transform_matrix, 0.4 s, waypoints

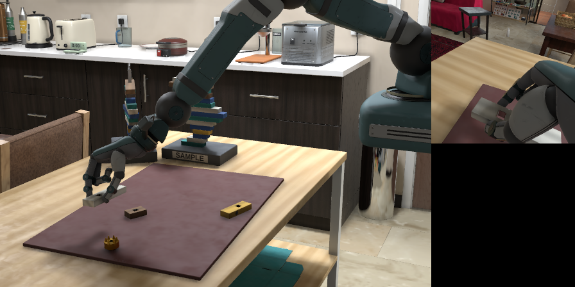R 601 489 101, -3 55 -83, 100 6 1, 13, tips 15 28 124, 15 67 125, 7 44 64. Base. Camera -113 1377 526, 43 -86 -27, -90 -44 -1
matrix: -0.052 0.998 -0.027 0.601 0.832 0.059 0.551 0.489 0.552 0.006 -0.834 0.101; gripper: 0.013; thumb: 0.015 0.028 0.124; index: 0.015 0.067 0.125; middle: 0.007 0.044 0.064
base: 0.000 0.000 0.000

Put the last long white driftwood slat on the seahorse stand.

matrix: -0.052 0.998 -0.029 0.601 0.833 0.060 0.550 0.490 0.550 0.004 -0.835 0.116; gripper: 0.000; thumb: 0.015 0.034 0.123; index: 0.016 0.061 0.124; middle: 0.007 0.045 0.063
